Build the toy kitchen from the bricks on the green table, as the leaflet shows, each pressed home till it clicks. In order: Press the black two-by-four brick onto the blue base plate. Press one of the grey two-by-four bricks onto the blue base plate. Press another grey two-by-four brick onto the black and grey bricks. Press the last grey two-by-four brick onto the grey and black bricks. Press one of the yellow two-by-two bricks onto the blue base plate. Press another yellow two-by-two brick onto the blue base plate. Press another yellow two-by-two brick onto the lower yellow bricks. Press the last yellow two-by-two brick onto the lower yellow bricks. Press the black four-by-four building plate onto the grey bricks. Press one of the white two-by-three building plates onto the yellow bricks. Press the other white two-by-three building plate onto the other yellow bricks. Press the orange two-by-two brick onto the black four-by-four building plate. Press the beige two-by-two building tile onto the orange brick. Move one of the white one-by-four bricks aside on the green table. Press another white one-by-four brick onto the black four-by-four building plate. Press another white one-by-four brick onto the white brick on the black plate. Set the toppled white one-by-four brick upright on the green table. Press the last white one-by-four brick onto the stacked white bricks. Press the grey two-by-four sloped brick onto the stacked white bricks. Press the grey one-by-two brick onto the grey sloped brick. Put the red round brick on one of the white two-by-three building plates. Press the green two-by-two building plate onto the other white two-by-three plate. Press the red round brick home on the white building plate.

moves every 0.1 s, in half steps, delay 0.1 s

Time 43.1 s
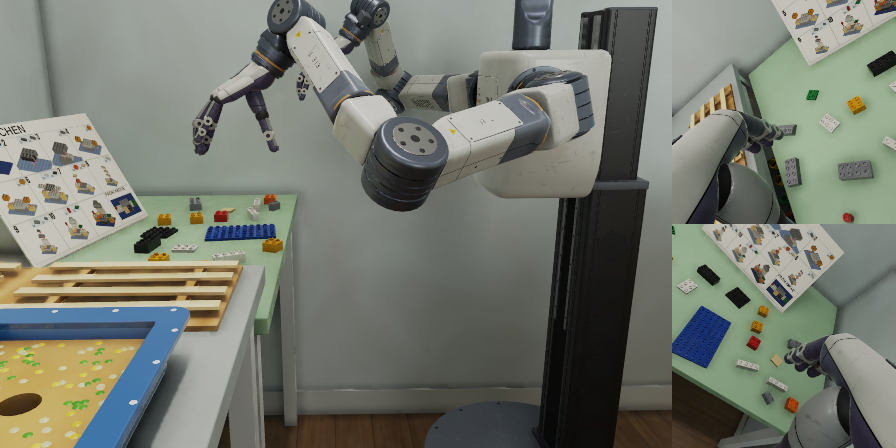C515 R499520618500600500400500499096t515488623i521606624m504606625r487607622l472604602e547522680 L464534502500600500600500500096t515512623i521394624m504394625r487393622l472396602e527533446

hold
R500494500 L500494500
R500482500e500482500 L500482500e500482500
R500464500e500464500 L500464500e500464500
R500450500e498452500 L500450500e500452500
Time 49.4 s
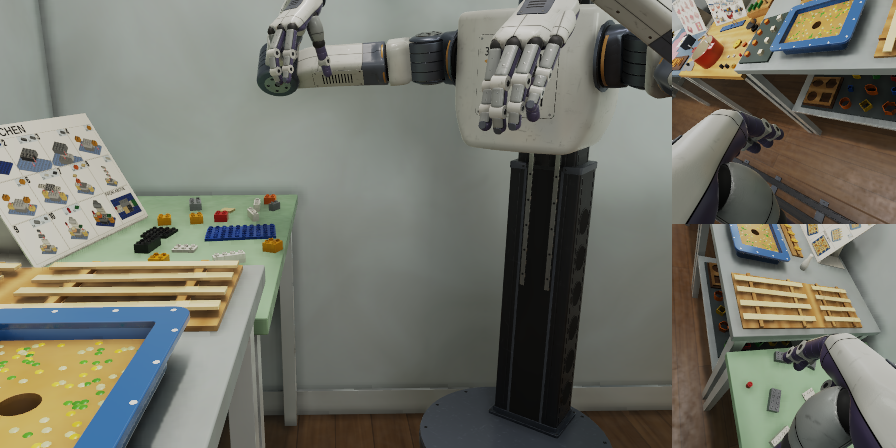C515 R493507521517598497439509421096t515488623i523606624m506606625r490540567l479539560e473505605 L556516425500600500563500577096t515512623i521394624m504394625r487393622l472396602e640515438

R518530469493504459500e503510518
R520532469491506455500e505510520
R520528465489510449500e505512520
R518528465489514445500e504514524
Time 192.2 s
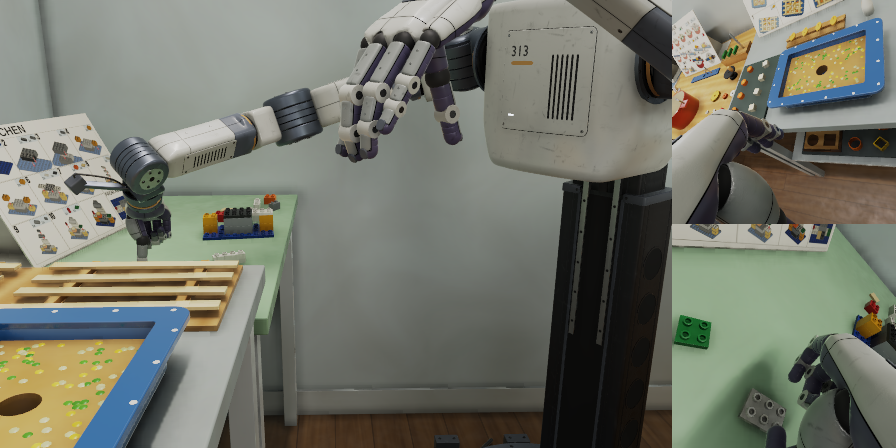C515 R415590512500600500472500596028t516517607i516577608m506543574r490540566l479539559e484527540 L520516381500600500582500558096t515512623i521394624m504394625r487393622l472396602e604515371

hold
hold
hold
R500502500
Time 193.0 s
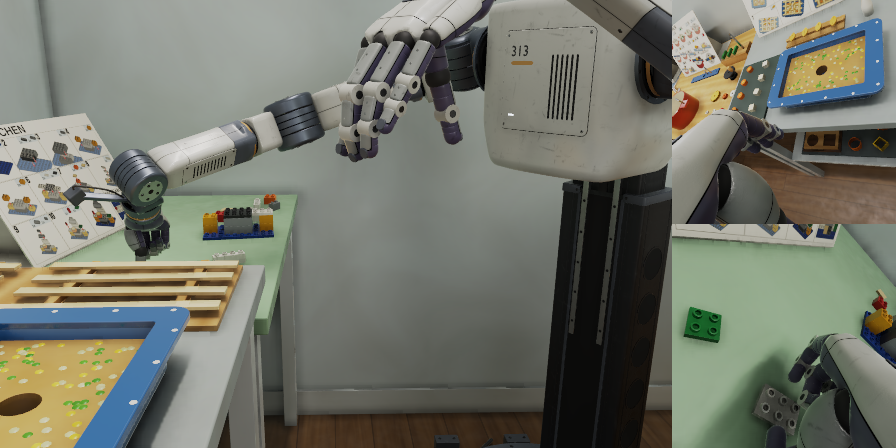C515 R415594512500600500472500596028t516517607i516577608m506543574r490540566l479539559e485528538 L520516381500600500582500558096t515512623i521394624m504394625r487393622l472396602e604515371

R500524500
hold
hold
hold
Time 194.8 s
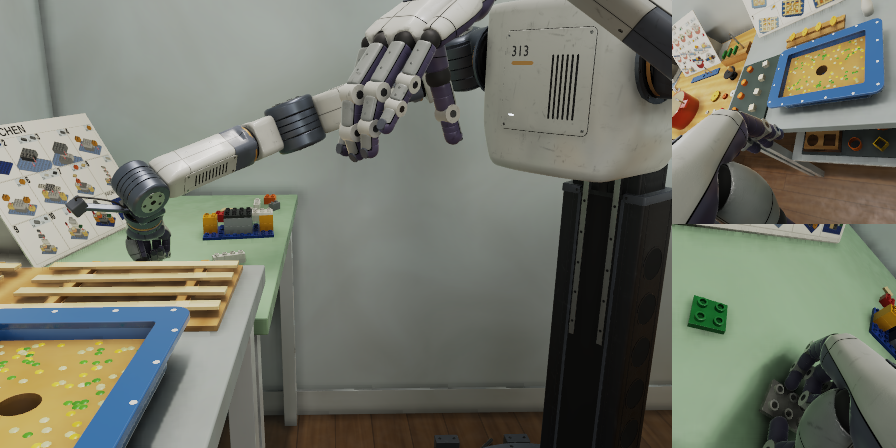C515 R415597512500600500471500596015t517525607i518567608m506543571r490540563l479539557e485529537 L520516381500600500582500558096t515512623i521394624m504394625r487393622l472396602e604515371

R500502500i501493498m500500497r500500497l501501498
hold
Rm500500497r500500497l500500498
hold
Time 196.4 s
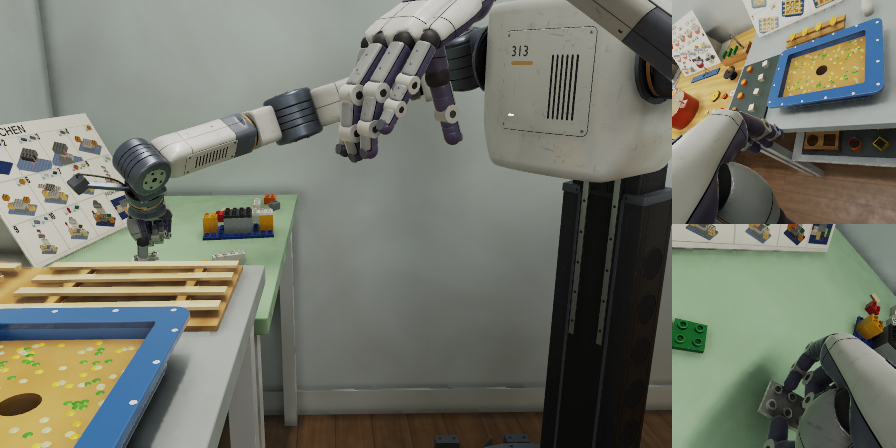C515 R416586518499600500473499596016t517525607i518567608m506545563r490543556l478542550e484525549 L520516381500600500582500558096t515512623i521394624m504394625r487393622l472396602e604515371

R522464594498506504500
R525470606498506504500
R525476606498506504500e525474608
R527484608500508506500e532472602
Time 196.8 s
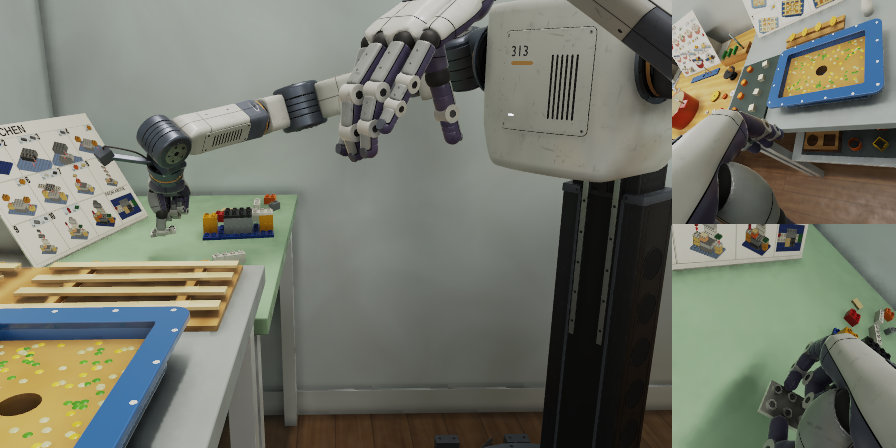C515 R420580537495600499476500597016t517525607i518567608m506545563r490543556l478542550e488521571 L520516381500600500582500558096t515512623i521394624m504394625r487393622l472396602e604515371

R527486608500508506500
R529492610500508506500
R527494610498508504500
R527498610498506504500
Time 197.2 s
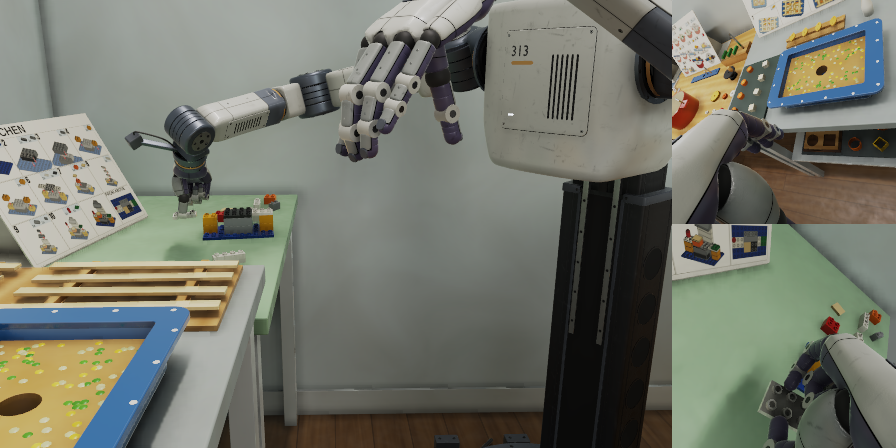C515 R426578559491600499482500598016t517525607i518567608m506545563r490543556l478542550e496516589 L520516381500600500582500558096t515512623i521394624m504394625r487393622l472396602e604515371

R527502608500506504500
R526510604500506504500
R522516596500504504500
R518524569500502502500
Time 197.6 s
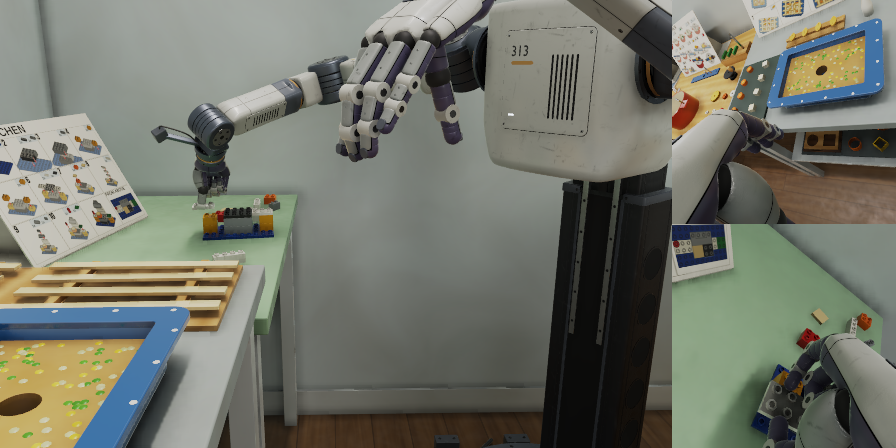C515 R430580580488599498485500599016t517525607i518567608m506545563r490543556l478542550e505509602 L520516381500600500582500558096t515512623i521394624m504394625r487393622l472396602e604515371

R511528543
R505522516500502500500
hold
Rt499504499i501493496
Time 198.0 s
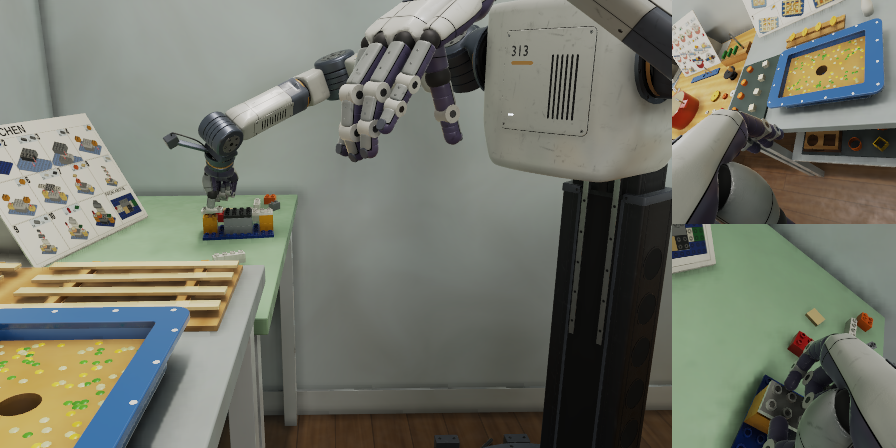C515 R432584585487599499487500599016t517525607i518567608m506545563r490543556l478542550e507508604 L520516381500600500582500558096t515512623i521394624m504394625r487393622l472396602e604515371

hold
hold
R500504502504500502500
R502506504506500504500
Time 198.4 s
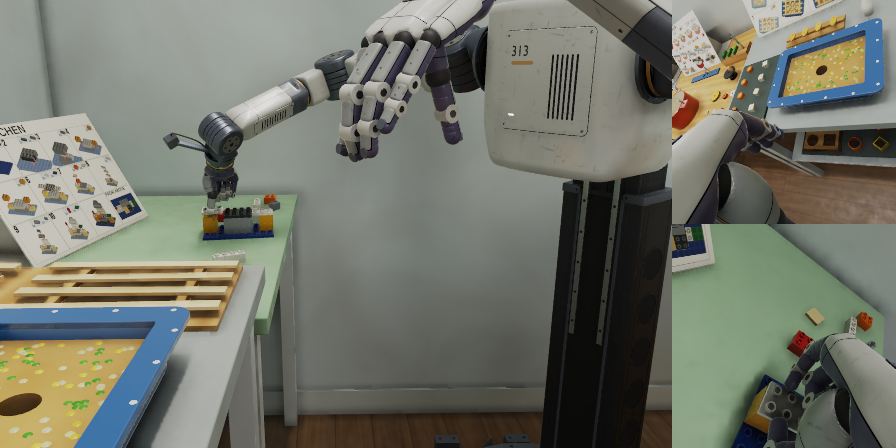C515 R432584586487599499487499599016t516525608i518566607m506545563r490543556l478542550e507508604 L520516381500600500582500558096t515512623i521394624m504394625r487393622l472396602e604515371

R504510504
R504508502
R502506500
R500504500
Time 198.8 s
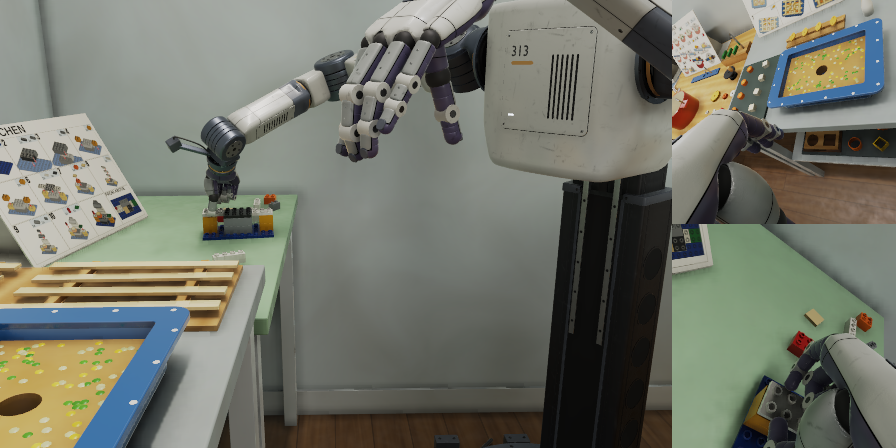C515 R432585586485599501487497599016t517525608i518566607m506545563r490543556l478542550e507508604 L520516381500600500582500558096t515512623i521394624m504394625r487393622l472396602e604515371

hold
hold
R500506500t500508496i502491496m500500501r500500501l500500501
R500512500t500512495i502487495
R500516500
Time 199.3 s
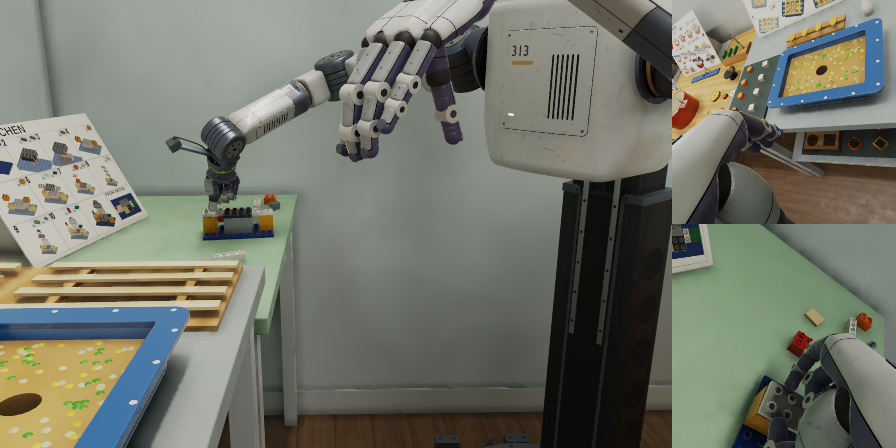C515 R433585586485599501487497599016t517525607i518567607m506545563r490543556l478542551e507509604 L520516381500600500582500558096t515512623i521394624m504394625r487393622l472396602e604515371

R500518500r500500499
R500520500m500500499
R500522500
hold
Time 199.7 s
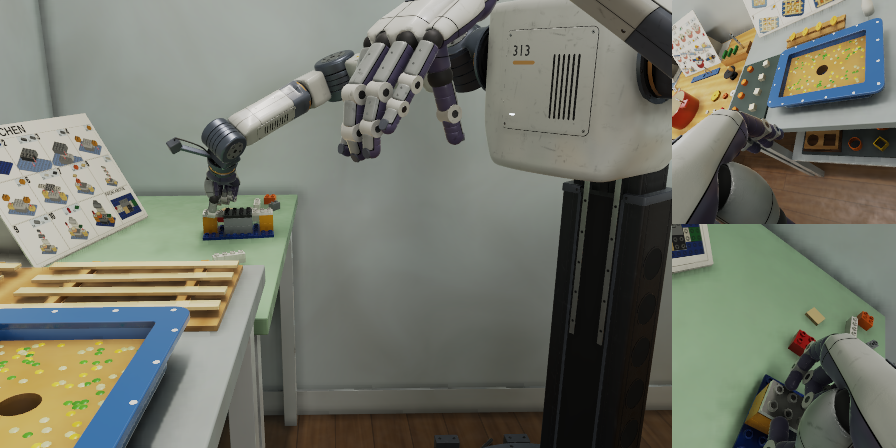C515 R432586586485599501487497599016t517525606i517567608m506545563r490543556l478542551e506509604 L520516381500600500582500558096t515512623i521394624m504394625r487393622l472396602e604515371

R500520500
R500522500
hold
hold
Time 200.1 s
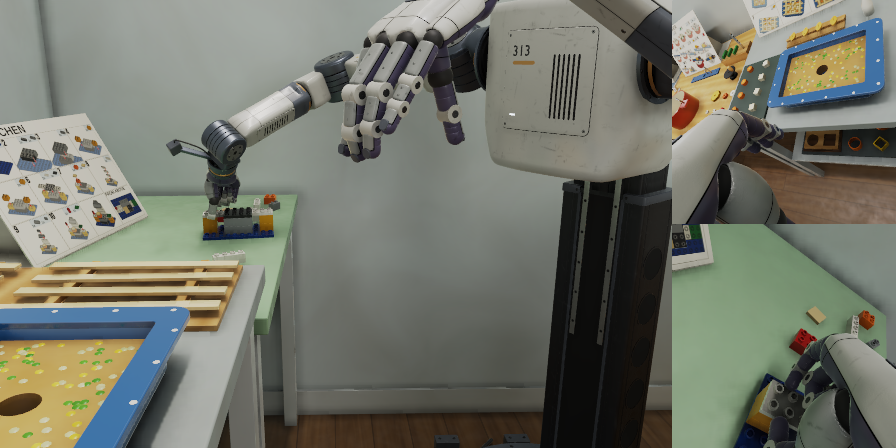C515 R432587586485599501487497599016t517525606i517567607m506545563r490543556l478542551e506509603 L521516381500600500582500558096t515512623i521394624m504394625r487393622l472396602e604515371

R498504502t500509498i502489496
R500504500t500503499i501496499
Rt500499500i500501500
Rt500496501i500503500
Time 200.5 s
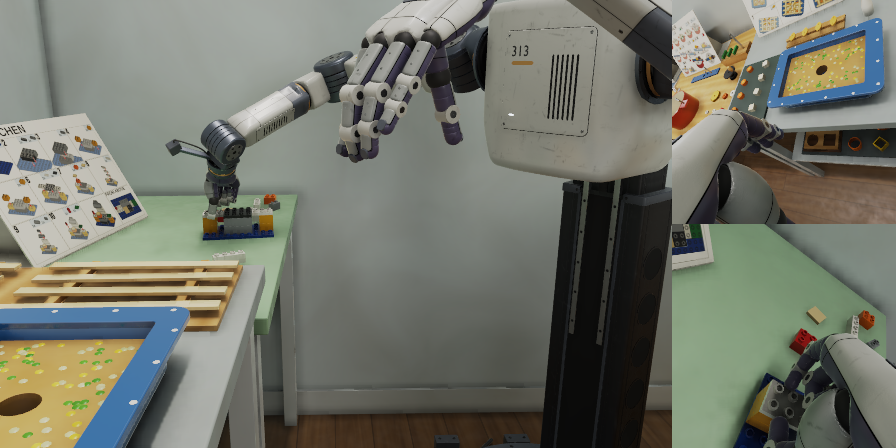C515 R432587586485599501487497599016t517525606i518567608m506545563r490543556l478542551e506509604 L520516381500600500582500558096t515512623i521394624m504394625r487393622l472396602e604515371

R500502500t499494500i499505500
R500498500
R500482500t499499499i499504500m500499502r500499502l500499501
R500470502t500501500m500499506r500498504l501498503
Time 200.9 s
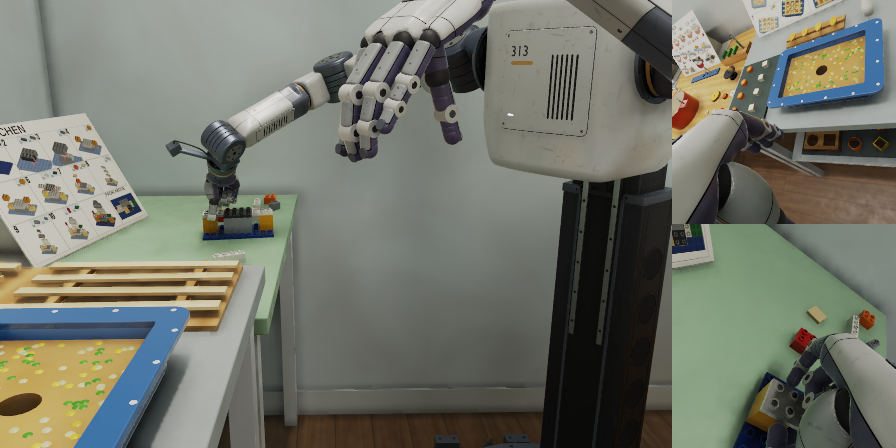C515 R432586586486599501487497599024t516519606i517573608m506545563r490543556l478542552e507509604 L520516381500600500582500558096t515512623i521394624m504394625r487393622l472396602e604515371

R503468510t501501500r500499503l501498505
R505476516m500500506r500499506
R503486512m500500506r500499505l500500503
R502496504500500498500r500499505l500500502
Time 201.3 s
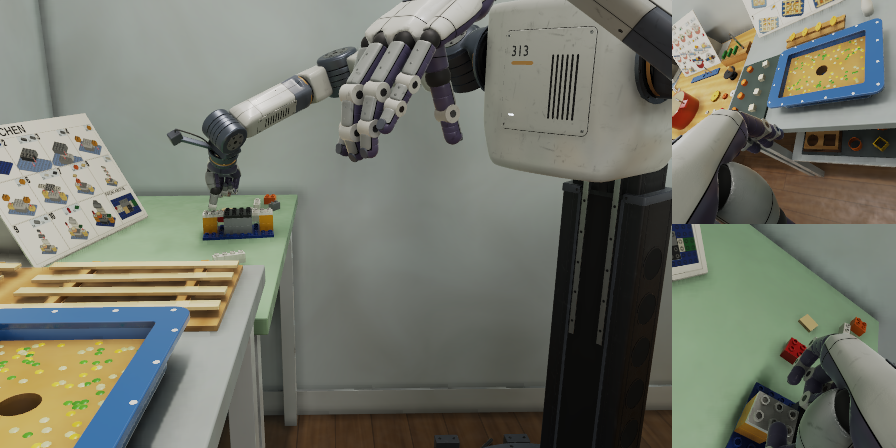C515 R433581588485599501487497599024t517520606i516574608m506544571r490541563l478540557e508506606 L520516381500600500582500558096t515512623i521394624m504394625r487393622l472396602e604515371

Rm500500503r500500502l500500502
Rr500500502
hold
Rt500499501i500501502m500500501
Rt501495508i500507510m499501512
Rt502485516i501519517m498514535l501500501
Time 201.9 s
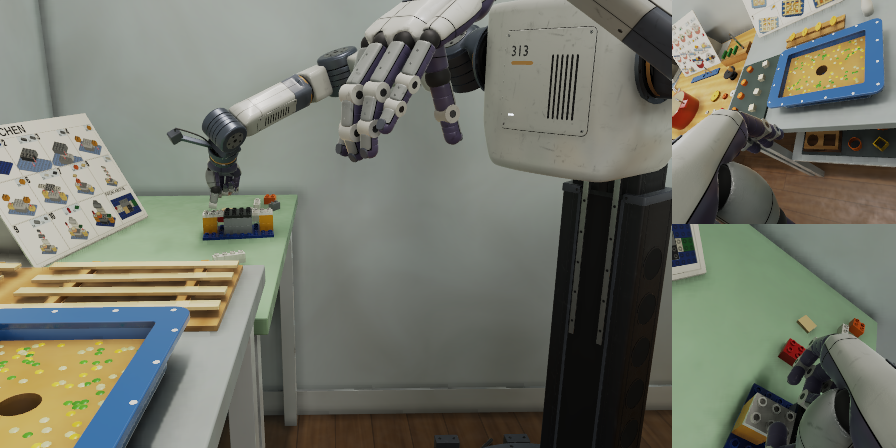C515 R433581588486599501487497599025t517520607i516575609m506544575r490540566l478540559e508506606 L520516381500600500582500558096t515512623i521394624m504394625r487393622l472396602e604515371

Rt501475515i505526513m499544547
Rt498474508i507521505m501557536l501499501
Ri506509501m502545516
Rt498493499i503504500m501524502
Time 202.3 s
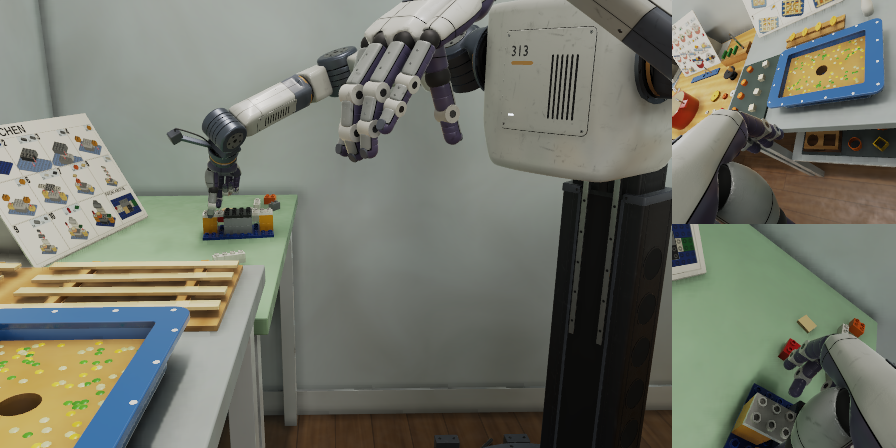C515 R433581588486599501487497599090t517492624i522603625m505591625r490540566l479539560e508506606 L520516381500600500582500558096t515512623i521394624m504394625r487393622l472396602e604515371

Rt499498499m500509499
Rm500504499
hold
hold
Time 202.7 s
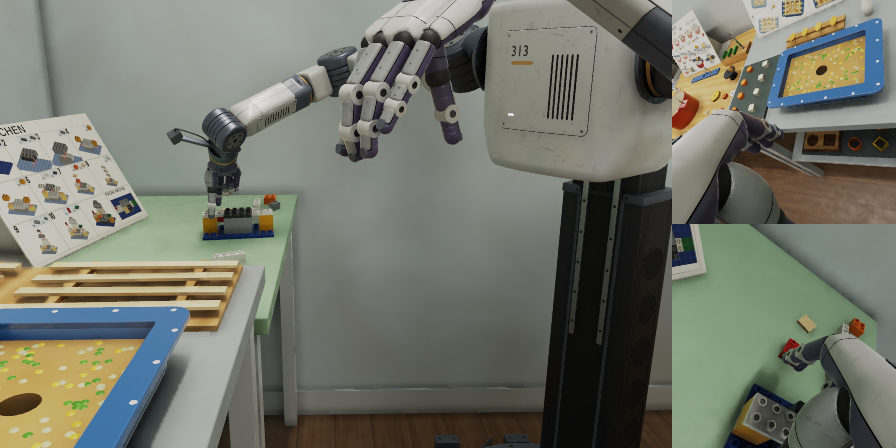C515 R433581588486599501487497599096t516488623i523604625m506606625r490540566l479539560e508506606 L520516381500600500582500558096t515512623i521394624m504394625r487393622l472396602e604515371

R505486516500502500500t499513501i500493500m500492500
R510472535t500518501i500488500m500487500
R520468563500504498500t500516501i500488500m500487500
R529476584498504496500t500514500i501489499m500488500
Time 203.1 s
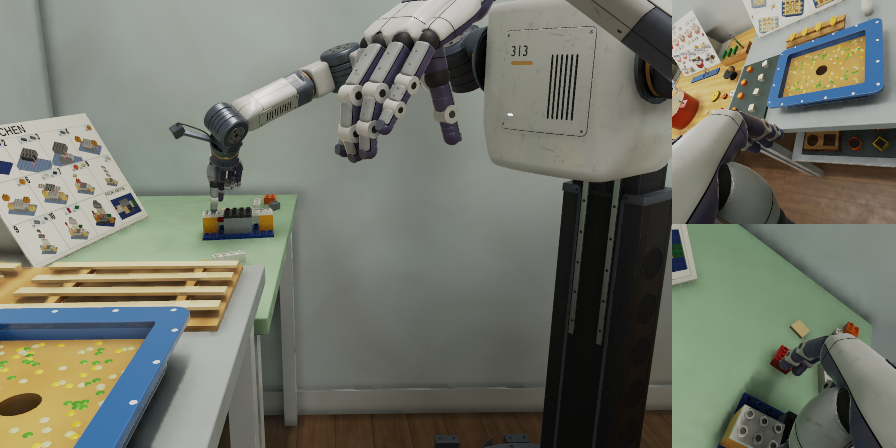C515 R435577595487599502488497599074t515504624i523592625m506594625r490540566l479539560e512502609 L520516381500600500582500558096t515512623i521394624m504394625r487393622l472396602e604515371

R532484600498504494500t500507500i501488500m500488500
R533490604498506494500t500506500i500494500m500490500
R534496602500506494500i500495500m500495500
R534498602500508494500t500503500m501500500
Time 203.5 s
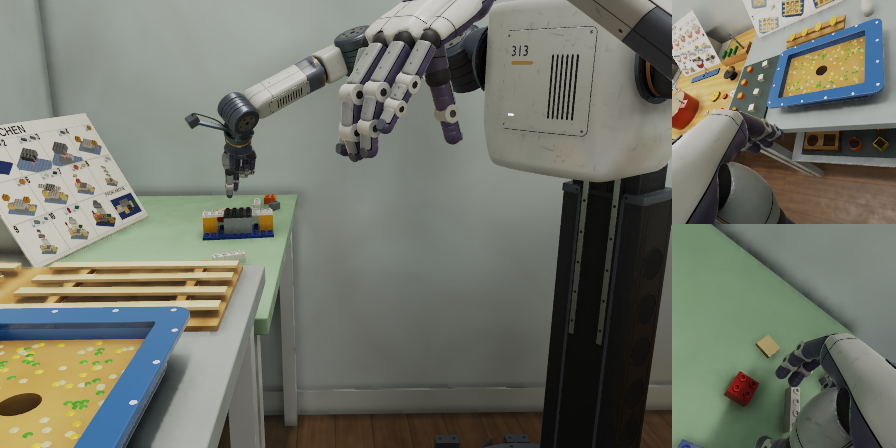C515 R442575615491600501492498600055t515512624i524583625m506582625r490540566l479539560e520493615 L520516381500600500582500558096t515512623i521394624m504394625r487393622l472396602e604515371

R533500604500508494500t500509500i500494500m500497500r500500498l500500498
R532502602498508494500t500502500i500498500m500498500r499500500l500500499
R532506602498506494500t500498500i500501500m500499500l500500501
R532508602498506494500r500500501l500500501
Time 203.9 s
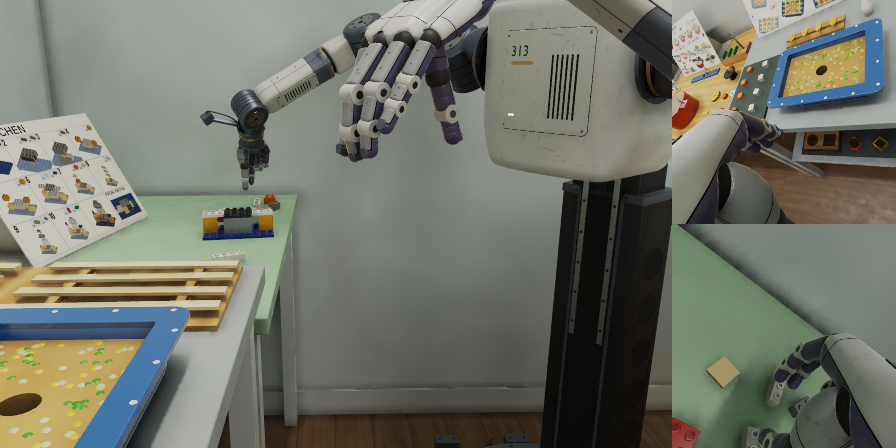C515 R448575635495600501497499600049t515516624i524579625m506580625r490540566l479539559e525488617 L520516381500600500582500558096t515512623i521394624m504394625r487393622l472396602e604515371

R534512602500506494500
R532518600500506496500e508504504
R530526594500506496500
R527532584500504496500
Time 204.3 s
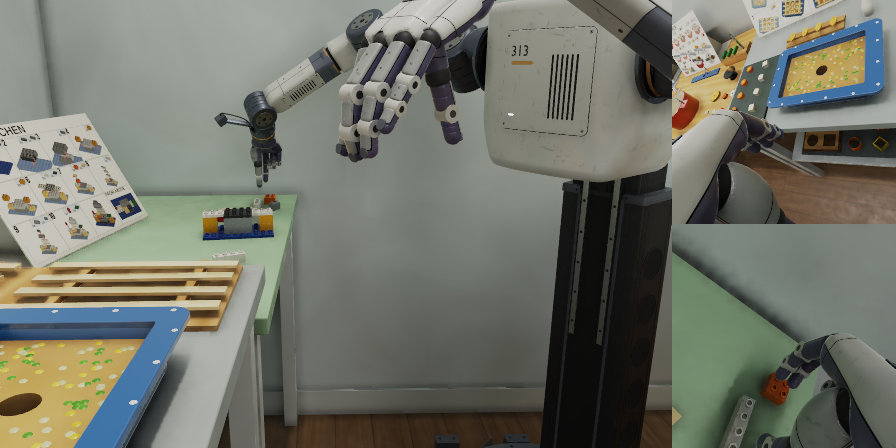C515 R455579655498600500501500600053t515513624i524581625m507581625r490540566l479539560e526488617 L520516381500600500582500558096t515512623i521394624m504394625r487393622l472396602e604515371

R520536559
R510534533500502498500
R503522512
hold
